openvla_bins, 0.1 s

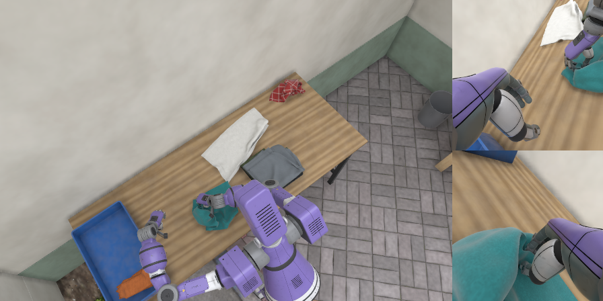R -130 323 2026, 5 43 90, -88 -41 24, 4, tips 17 42 120, 21 62 124, 4 61 123, -13 61 122. L -336 379 1809, 5 44 90, -5 90 -44, 41, tips 15 -19 124, 21 -75 126, 4 -75 125, -12 -75 122. Base. Camera 1983, -5 -43 -90

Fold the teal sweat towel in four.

128 127 129 128 128 128 0 128 131 126 127 125 127 129 127 127 128 127 128 128 128 128 128 128 128 109 128 128 128 128 128 128 128 128 128 128 128 128 128 128 128
